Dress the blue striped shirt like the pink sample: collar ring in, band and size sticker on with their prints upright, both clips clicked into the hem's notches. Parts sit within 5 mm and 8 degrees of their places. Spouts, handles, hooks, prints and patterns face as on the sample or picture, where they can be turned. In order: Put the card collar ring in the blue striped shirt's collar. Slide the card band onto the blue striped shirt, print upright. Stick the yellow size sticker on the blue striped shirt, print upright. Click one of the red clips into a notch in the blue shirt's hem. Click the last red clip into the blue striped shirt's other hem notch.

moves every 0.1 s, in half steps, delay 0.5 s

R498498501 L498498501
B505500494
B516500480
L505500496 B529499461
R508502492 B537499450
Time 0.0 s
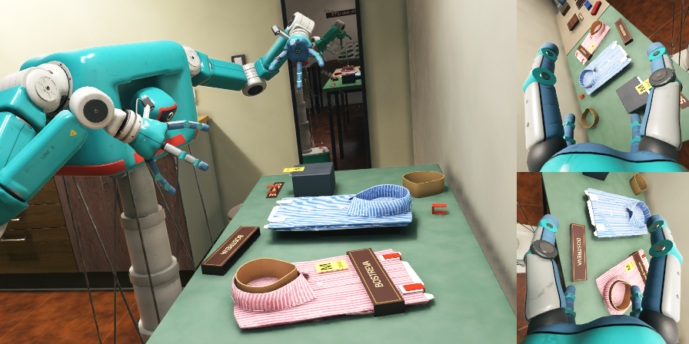C515 R457550482563564544553505415126t500427623i572500623m500572623r428500623e365556440 L525520600482552417402496519126t500573623i573500623m500427623r427500623e488531684

B539500447
R497496503 B532499454
B519497475
hold
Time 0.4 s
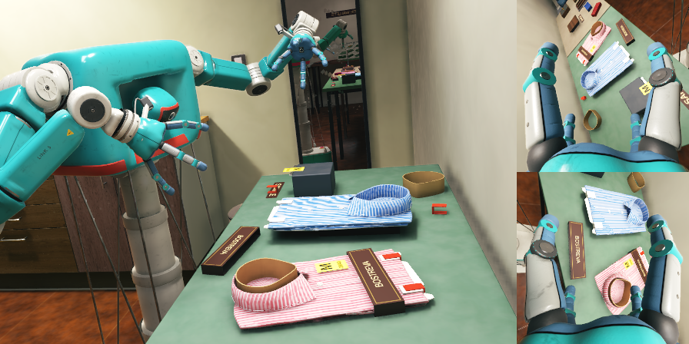C515 R457550479565564541550505414126t500427623i572500623m500572623r428500623e365556439 L529520594479552417403497523126t500573623i573500623m500427623r427500623e493532680

R494494507 L491494508
hold
hold
hold
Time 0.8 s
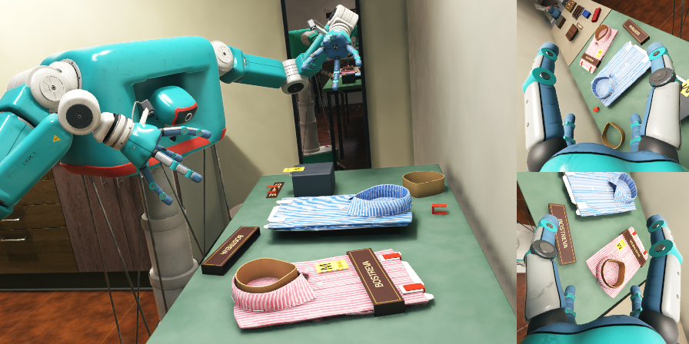C515 R458551464570564532537506407126t500427623i572500623m500572623r428500623e361556440 L547521568467552422407496537126t500573623i573500623m500427623r427500623e523532659

hold
hold
hold
hold
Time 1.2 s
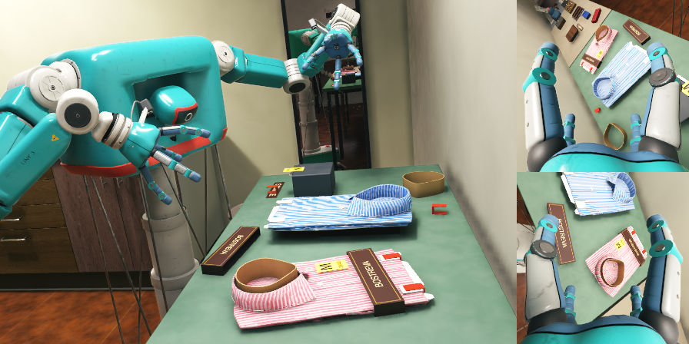C515 R458550465570564532537505407126t500427623i572500623m500572623r428500623e361556439 L546520568467552421407496537126t500573623i573500623m500427623r427500623e526532657

L502498499
R498502501e496498495 L498502501 B500500500
R498514501e488496488 L496514502e501528493
R498530501e485504485 L498530501e502550488
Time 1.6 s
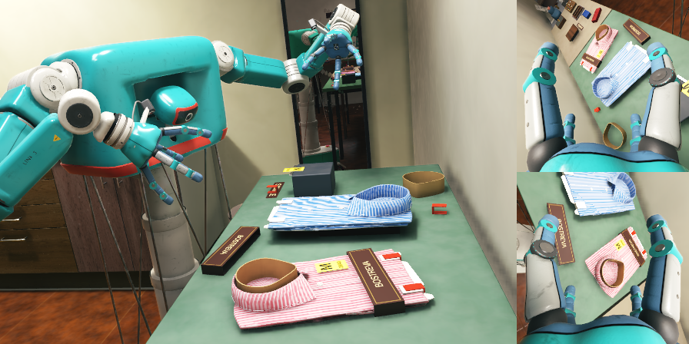C515 R459550465570564532538505407126t500427623i572500623m500572623r428500623e362556439 L546520569467552421407496536126t500573623i573500623m500427623r427500623e525532657

R500544500e483512486 L502544499e502560488
R500550500e482518488 L502550499e500562491
R498546501e487520490 L498546501e499558492
R498542501e489518490 L496540502e499552494
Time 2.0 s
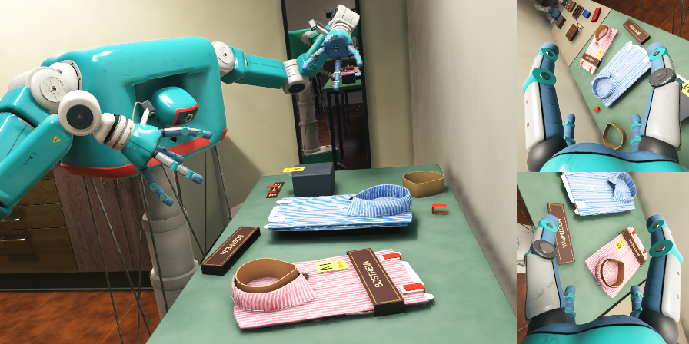C515 R459551465570564532538505407126t500427623i572500623m500572623r428500623e361556439 L546521569467552421407496536126t500573623i573500623m500427623r427500623e524532658

R498532501e492512486 L498532501e503546492
R500516500e496502482 L500516500e508534492
Re497494488
hold
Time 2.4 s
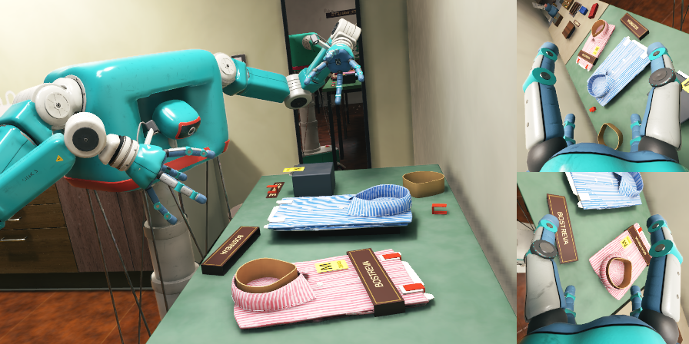C515 R459563465570564532538505407126t500427623i572500623m500572623r428500623e357560435 L546533569467552421407496536126t500573623i573500623m500427623r427500623e525547655

hold
hold
Rt500501500i499500500m500499500r501500500 L500500500t500499500i499500500m500501500r501500500
R499500498494498501500t500509500i491500500m500491500r509500500 L500502500505498498500t500491500i491500500m500509500r509500500
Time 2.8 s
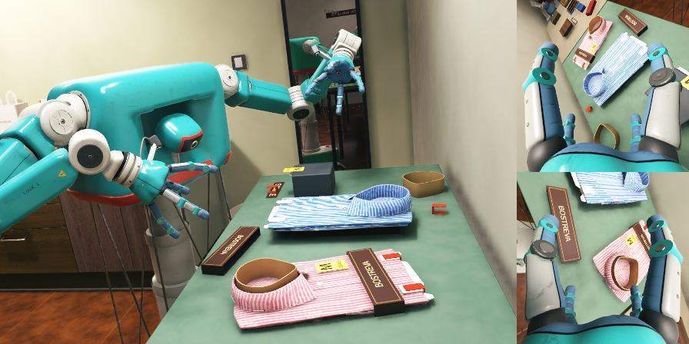C515 R459568465570564532537505407126t500427623i572500623m500572623r428500623e356561433 L546538569467552421407496536126t500573623i573500623m500427623r427500623e526554653

R498500496486494502500t500512500i488500500m500488500r512500500 L502504499513494494500t500488500i488500500m500512500r512500500
R499500494476488504500t500511500i489500500m500489500r511500500 L507508497521490489500t500489500i489500500m500511500r511500500
R502502488469484505500t500508499i490500499m500490499r510500499 L511512495529486485500t500491500i489500500m500511500r511500500
R501506487464480507500t500506500i490500500m500490500r510500500 L513516494534482483500t500494500i489500500m500511500r511500500
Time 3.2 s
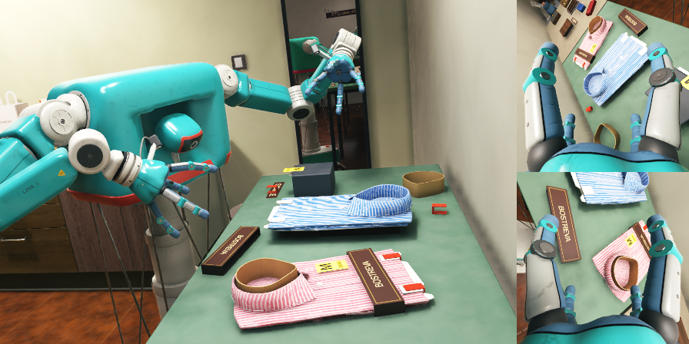C515 R459568465570564532538505407126t500428623i572500623m500572623r428500623e356560432 L546537569467552421407496536126t500573623i573500623m500427623r427500623e526554653

R500508485458478509500t500505500i489500500m500489500r511500500 L515520494538478481500t500495500i489500500m500511500r511500500
R502506484456476510500t500506500i488500500m500488500r512500500 L516522493537476480500t500495500i489500500m500511500r511500500
R502506484457474512500t500507500i489500500m500489500r511500500 L518526490537474480500t500494500i489500500m500511500r511500500
R502506484458472514500t500508500i489500500m500489500r511500500 L521528489534470479500t500493500i489500500m500511500r511500500
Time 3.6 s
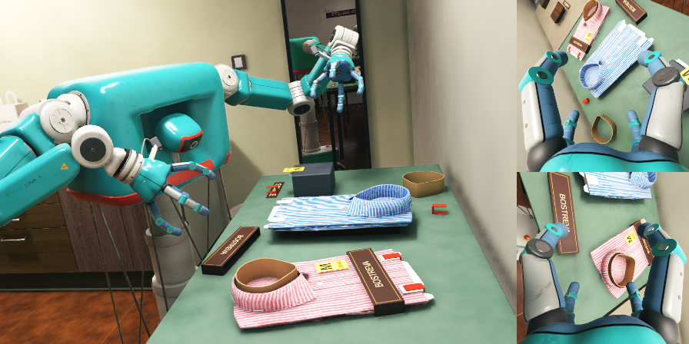C515 R459568463567569527544494410107t500440623i560500624m500560624r440500624e358557430 L548540569475563427405498530108t500561623i561500623m500439623r439500623e527550654

R502506484459472516500t500508500i489500500m500489500r511500500 L524532490532468477500t500492500i488500500m500512500r512500500
R502506484462472517500t500508500i495500500m500495500r505500500 L528538490528464479500t500491500i495500500m500505500r505500500
R502508484462472517500t500508500i495500500m500495500r505500500 L531544486522460481500t500491500i495500500m500505500r505500500
R500508485462470519500t500507500i499500500m500499500r501500500 L537550484514458487500t500489500i497500500m500503500r503500500
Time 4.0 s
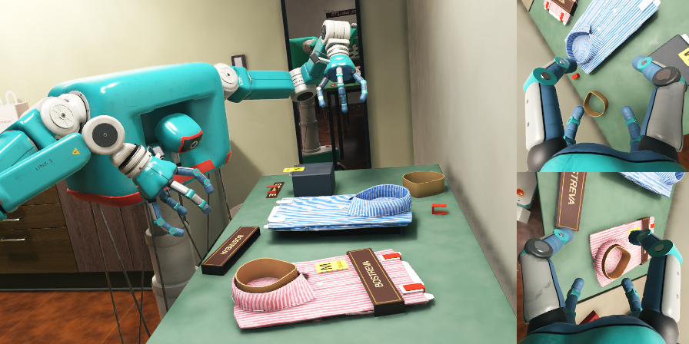C515 R459571460558580514559471425088t500447623i548500623m500548623r452500623e364551425 L552545567497584445401505514088t500554624i548500623m500452623r452500623e530539654

R501506487465470520500t500506499i488500498m500488498r512500498 L543558483504454494500t500495499i489500498m500511498r511500498
R502504488471474519500t500503500i498500500m500498500r502500500 L547562484495454502500t500497500i498500500m500502500r502500500
R502504488477478517500t500505499i493500498m500493498r507500498 L548564486490456511500t500498500e500548476
R500504491481484512500t500503500i503500500m500503500r497500500 L546562486486456519500
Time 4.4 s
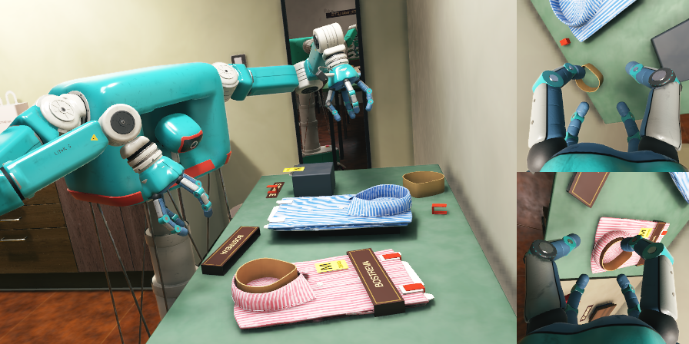C515 R460573455546589499577460451068t500456623i538500623m500538623r462500623e373545421 L559554565522592469402520491068t500544624i538500624m500462624r462500624e535533648

R500502496488490507500 L546558484486458523500i502500500m500498500r498500500
R497498499495494504500i504500501m500504501r496500501 L544556485490462528500
L540550487492466532500
R498498501 L535540489494472531500
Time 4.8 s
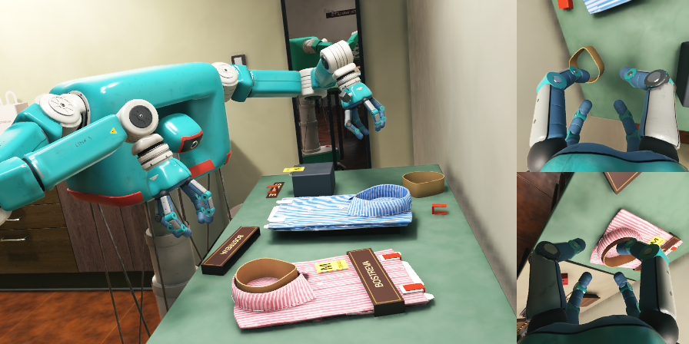C515 R460575452535593485590463478056t500463623i532500623m500532623r468500623e382542420 L569567562532593480411522459055t500537623i532500623m500468623r468500623e538538641

L527532492496478526500
L517522495497484519500
L511512495499490513500
L504504500
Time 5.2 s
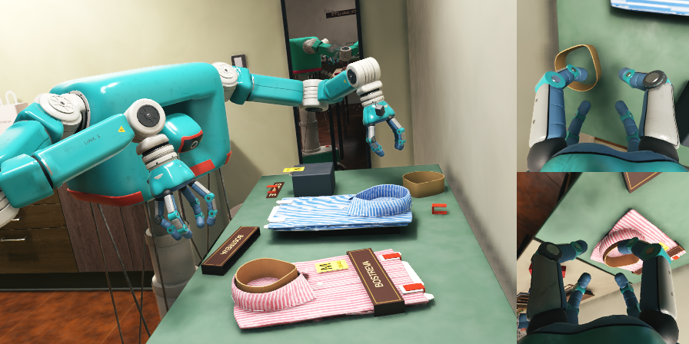C515 R460575450531593480593466488055t500465623i534500623m500534623r466500623e386541419 L579581559519596481426501432056t500535623i534500623m500466623r466500623e538547633

hold
hold
hold
hold
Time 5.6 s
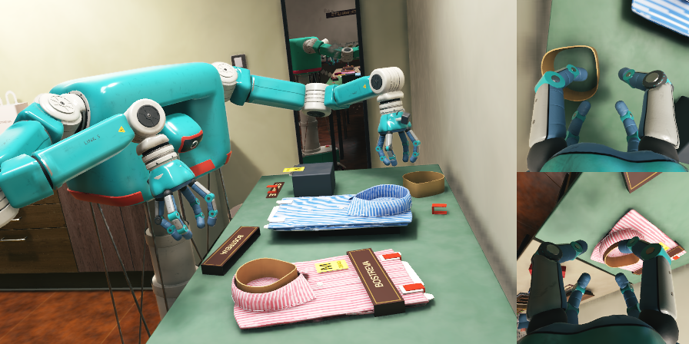C515 R460575450531593481593466488056t500465623i535500623m500535623r465500623e386541419 L584588557504598480439486422056t500535623i535500623m500465623r465500623e539550625

hold
R498496501 L500496500
L500494500
R498496501
hold
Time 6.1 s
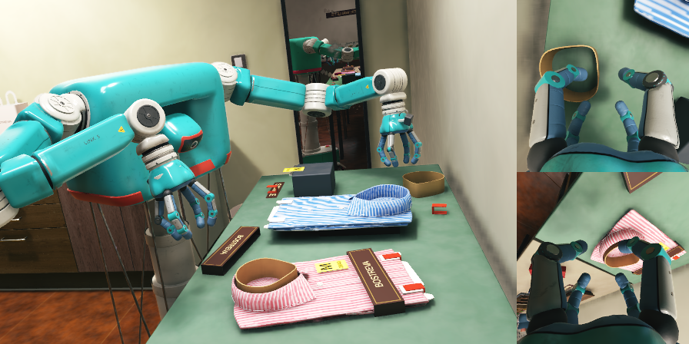C515 R460575450531593481593466488056t500465623i535500623m500535623r465500623e386541419 L584588557503598480440486421056t500535623i535500623m500465623r465500623e540550624

hold
L502510505498498501500t500494500i495500500m500505500r505500500
L506524508
L505530507t500494500i495500500m500505500r505500500
L503530501500498500500t500494500i495500500m500505500r505500500
L501526497t500494500i495500500m500505500r505500500
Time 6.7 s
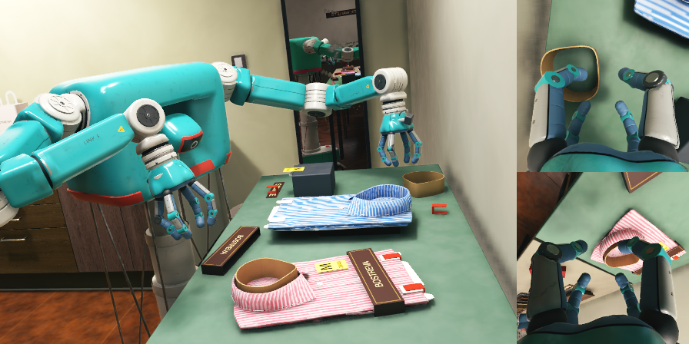C515 R460575451531593481593466488056t500465623i535500623m500535623r465500623e386541419 L585588557503598480440486421056t500535623i535500623m500465623r465500623e540550624

L501520497t500494500i495500500m500505500r505500500
L499508498t500494500i495500500m500505500r505500500
Lt500494500i495500500m500505500r505500500
L498498501t500494500i495500500m500505500r505500500
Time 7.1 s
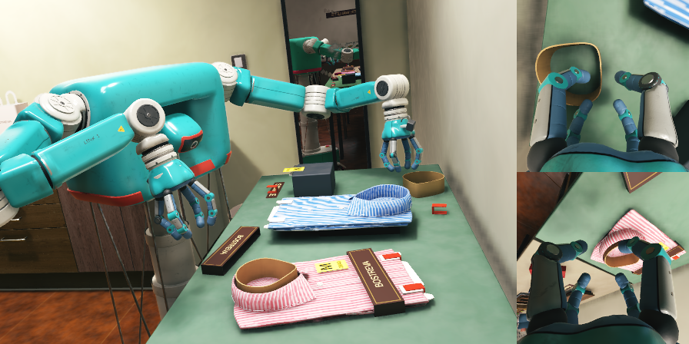C515 R460575451531593481593466488056t500465623i535500623m500535623r465500623e386541419 L586594558503598479441485421045t500529623i530500623m500470623r470500623e539551624

Lt500494500i495500500m500505500r505500500
Lt500494500i495500500m500505500r505500500
Lt500494500i495500500m500505500r505500500
Lt500494500i494500500m500506500r506500500
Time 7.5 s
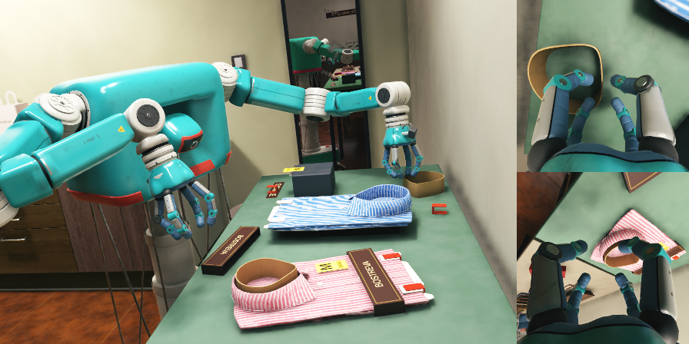C515 R460575450531593481593466488056t500465623i535500623m500535623r465500623e386541419 L586597557503598479441485421032t500521623i525500623m500475623r475500623e538553624

Lt500494500i494500500m500506500r506500500
Lt500494500i494500500m500506500r506500500
Lt500494500i494500500m500506500r506500500
Lt500495500i494500500m500506500r506500500
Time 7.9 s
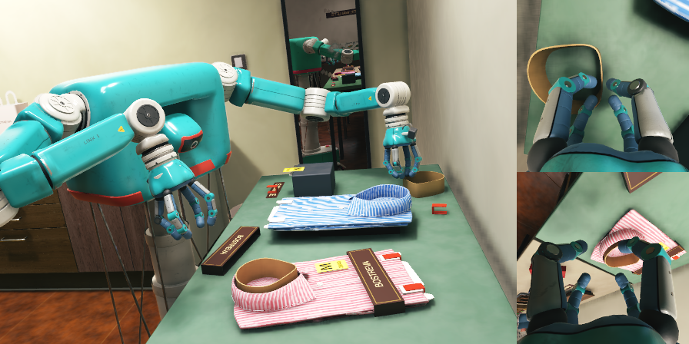C515 R460575450531593481593466488056t500465623i535500623m500535623r465500623e386541419 L586598557503598479441485421020t500514624i519500623m500481623r481500623e538553624

Lt500496499i494500499m500506499r506500499
Li493500499m500506499r507500499
Lt500498499i493500499m500506499r507500499
Lt500495498i494500497m500505498r506500497
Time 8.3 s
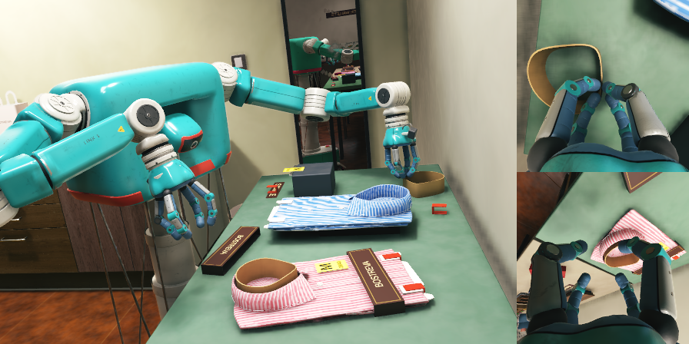C515 R460575450531593481593466488056t500465623i535500623m500535623r465500623e386541419 L586598557503598479441485421007t500507624i513500624m500487624r487500624e538553624

Lt500494497i492500495m500506496r508500495
L498486501i492500495m500506496r508500495
L498468501
L492446492500510500500e508484492
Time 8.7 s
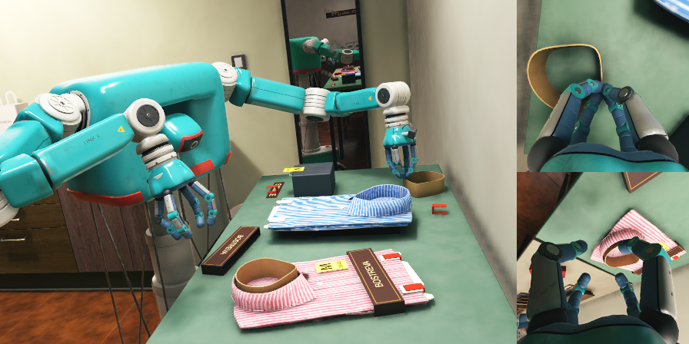C515 R460575450531593481593466488056t500465623i535500623m500535623r465500623e386541419 L586598557503598479441485421000t500505624i509500625m500492624r491500625e538553624

L479426477502526499500t500495497i493500496r507500496e512476482
L465418459504540498500
L454420446504552498500
L446434436504562498500
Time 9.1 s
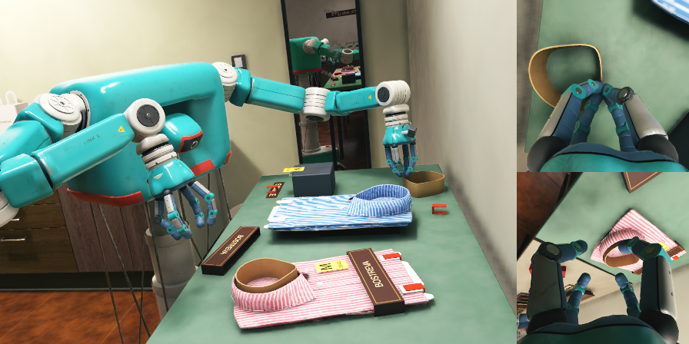C515 R460575450531593481593466488056t500465623i535500623m500535623r465500623e386541419 L586595557503598479441485420000t500504624i509500624m500493623r491500624e539552624

L443456433502566499500
L444478433500566500500t500496497e507472447
L444492433500568500500i494500497r506500497
L446502436498564501500
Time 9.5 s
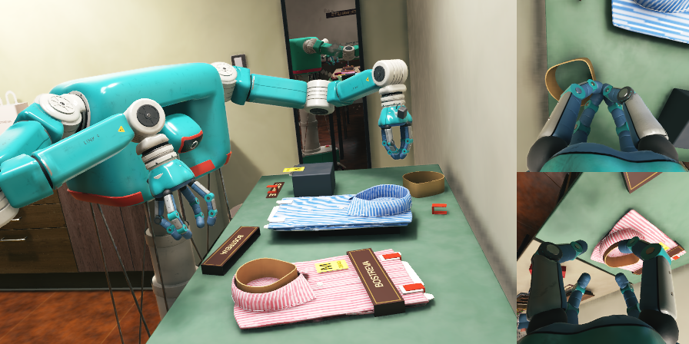C515 R460575451531593481593466488056t500465623i535500623m500535623r465500623e386541419 L581580551499598480425487436000t500504624i509500624m500493623r491500624e541547620

L447508438497562503500
L458506449496550502500
L470504465496536502500
L481500482496520502500
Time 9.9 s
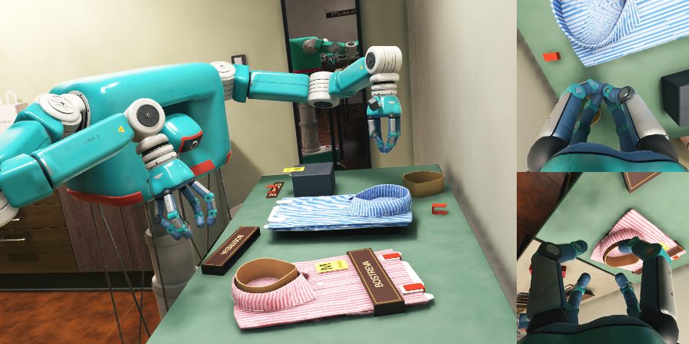C515 R460575450531593481593466488056t500465623i535500623m500535623r465500623e386541419 L569573536491598484403488480000t500504623i509500624m500493623r491500624e544541608

R499496503 L492498492498508501500
L497498499
hold
hold
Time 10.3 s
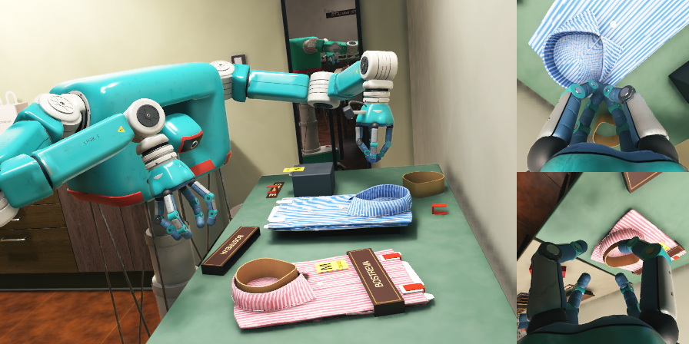C515 R460575450531593481593466488056t500465623i535500623m500535623r465500623e386541419 L558575523484598488403487522000t500505623i509500624m500493623r491500624e543539596

L504500509499492494500t500499499i498500498m500503499r502500498
L510502518498484490500t500512501i510500500m500490501r490500500
L517506530495474485500t500524501i523500500m500477500r476500500
L525512537495466478500t500531501i526500500m500473500r474500500
L532516547492458477500t500521499e500522565
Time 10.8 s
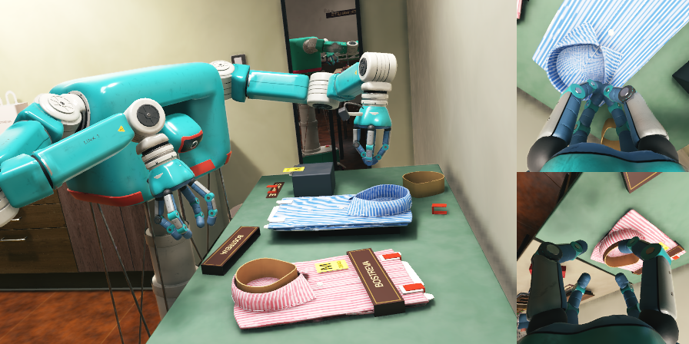C515 R460575451531593481593466488056t500465623i535500623m500535623r465500623e386541419 L557575521482598488405486528000t500505623i509500624m500493623r491500624e542540594

L536516552491450480500e496524567
L540518557489446485500
L541520559490446491500i501500500r499500500
L544520561491446500500
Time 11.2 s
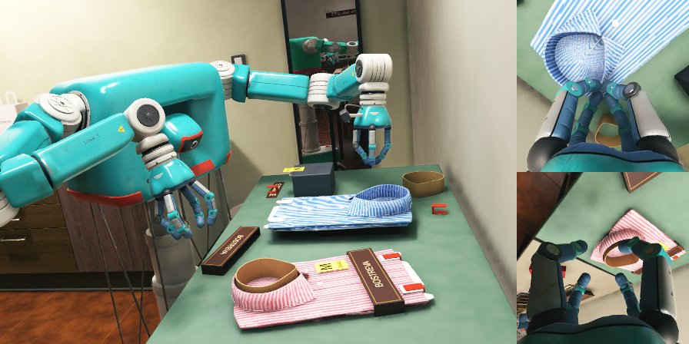C515 R460575451531593481593466488056t500465623i535500623m500535623r465500623e386541419 L559576525491598485402494517014t500514624i516500623m500487623r484500624e543541599

L544520561491446510500
L546520561492446517500
L545520559494450520500i499500500r501500500
L538516553495456524500
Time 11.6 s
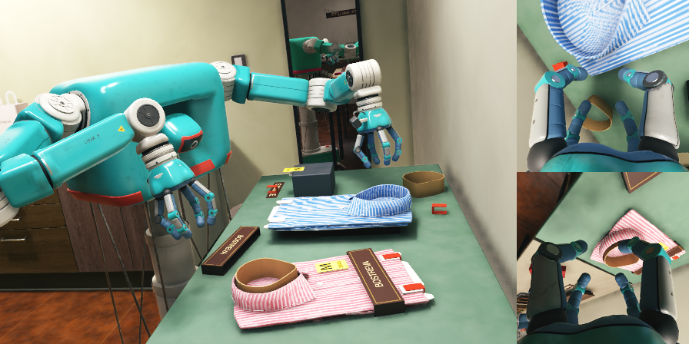C515 R460575451531593481593466488056t500465623i535500623m500535623r465500623e386541419 L569581537514597480403509476055t500535623i536500624m500466623r464500624e542546617

L532512543495462524500
L524508529496474517500
L515506520500484511500
L505502511500492504500
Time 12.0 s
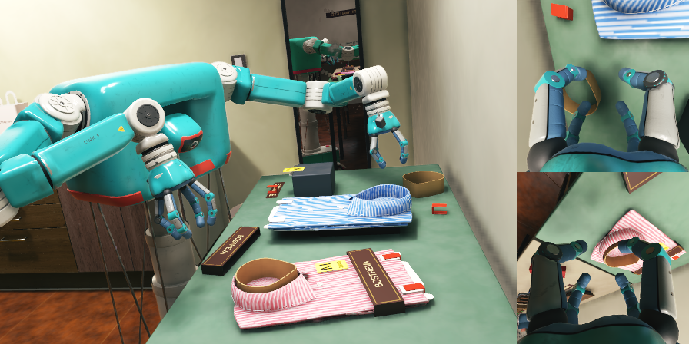C515 R460575451531593481593466488056t500465623i535500623m500535623r465500623e386541419 L578585549515597480418501443056t500535623i536500624m500466623r464500624e540548624

hold
L499496503500500500500
hold
hold
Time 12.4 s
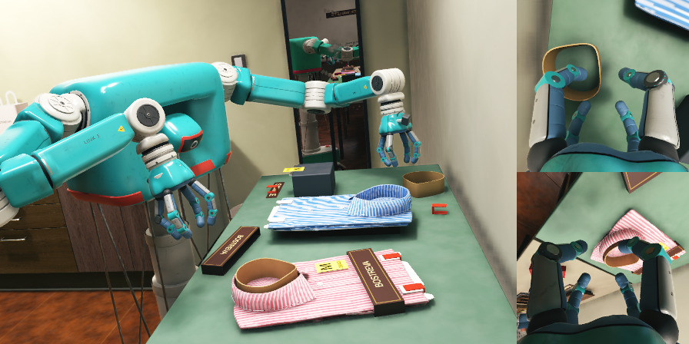C515 R460575451531593481593466488056t500465623i535500623m500535623r465500623e386541419 L586589559505598479440486421056t500535623i535500624m500466623r465500624e540548627

L499516494t500496500i495500500m500504500r505500500e496516491
L500534489t500495500i494500500m500505500r506500500
L500542489m500505500
L500538491t500495500i494500500m500505500r506500500
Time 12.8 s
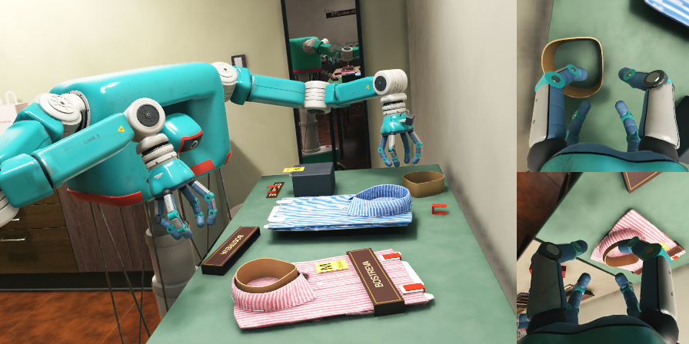C515 R460575451531593481593466488056t500465623i535500623m500535623r465500623e386541419 L586589560504598479442485420056t500535623i535500624m500466623r465500624e540548627

L499532494t500495500i494500500m500505500r506500500
L500524496t500495500i494500500m500505500r506500500
L499512498t500495500i494500500m500505500r506500500
Lt500495500i494500499m500505500r506500499
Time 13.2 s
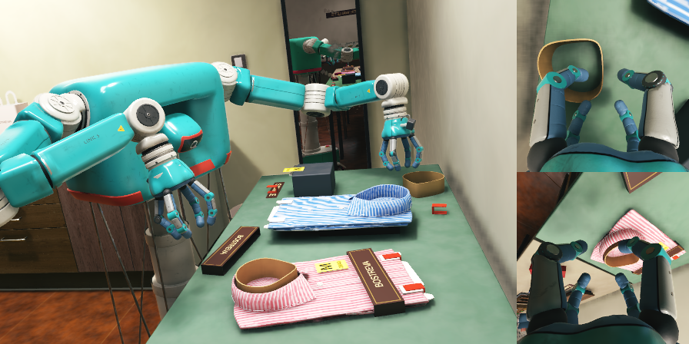C515 R460575451531593481593466488056t500465623i535500623m500535623r465500623e386541419 L586593559503598479442485420051t500532623i532500624m500468623r468500624e539550625

L498498501t500495500i494500499m500505500r506500499
Lt500495500i494500500m500505500r506500500
Lt500495500i495500500m500505500r505500500
Lt500495500i495500500m500505500r505500500
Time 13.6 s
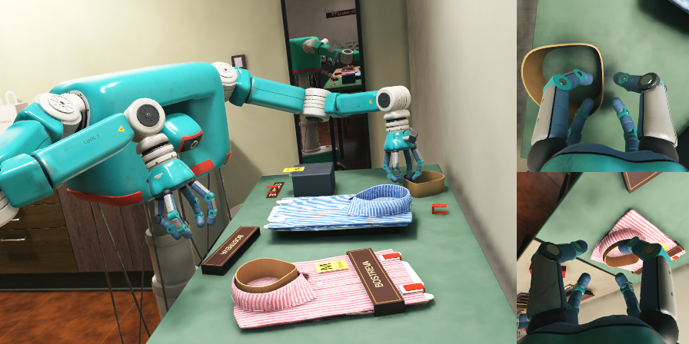C515 R460575451531593481593466488056t500465623i535500623m500535623r465500623e386541419 L586602557503598479442485420038t500526623i525500624m500474623r475500624e538554623

Lt500495500i495500500m500505500r505500500
Lt500495500i495500500m500505500r505500500
Lt500495500i495500500m500506500r505500500
Lt500495500i494500500m500506500r506500500
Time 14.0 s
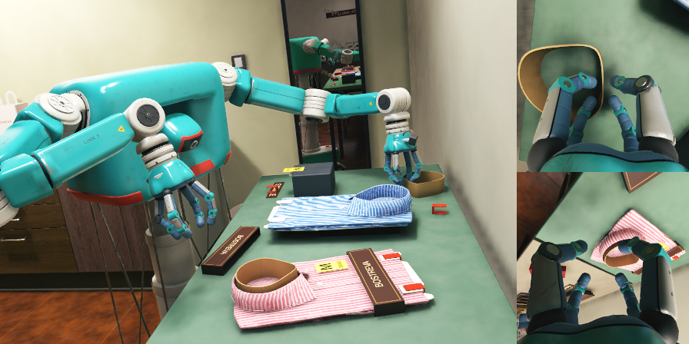C515 R460575451531593481593466488056t500465623i535500623m500535623r465500623e386541419 L586602557504598479442485420028t500521623i519500623m500479623r481500623e538554623

Lt500495500i494500500m500506500r506500500
Lt500495500i494500500m500506500r506500500
Lt500495500m500506499r506500499
Lt500498499i495500498m500504498r504500498
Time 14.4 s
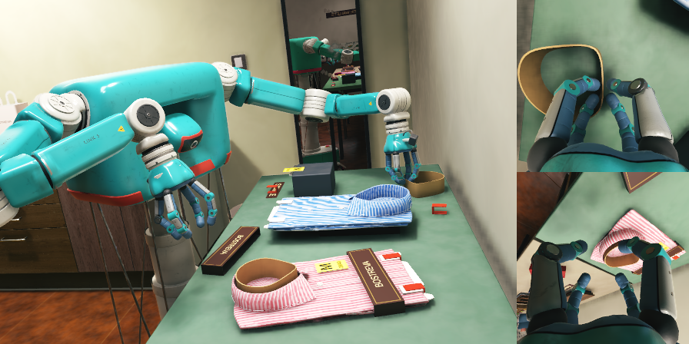C515 R460575451531593481593466488056t500465623i535500623m500535623r465500623e386541419 L586602557504598479442485420016t500514623i513500623m500485623r487500623e538554623

Lt500494496i489500493m500509494r510500493
Lt500490493i483500489m500515490r516500489
Lt500489493i482500488m500516490r518500489
L500494500i483500489r517500490
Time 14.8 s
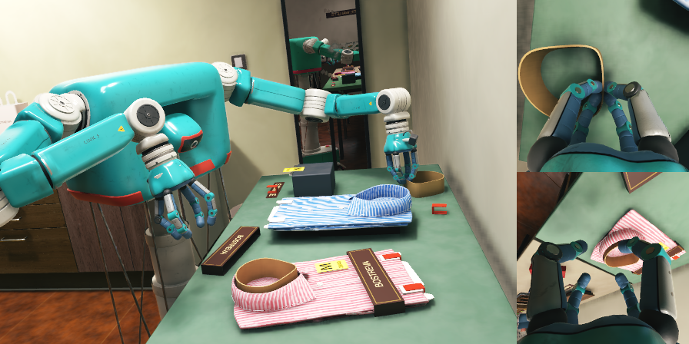C515 R460575451531593481593466488056t500465623i535500623m500535623r465500623e386541419 L586602557504598479442485420006t500510623i509500624m500490624r491500624e538554623

L500478500r516500490
L497458497500504500500
L485436485502516499500
L471422469503530501500
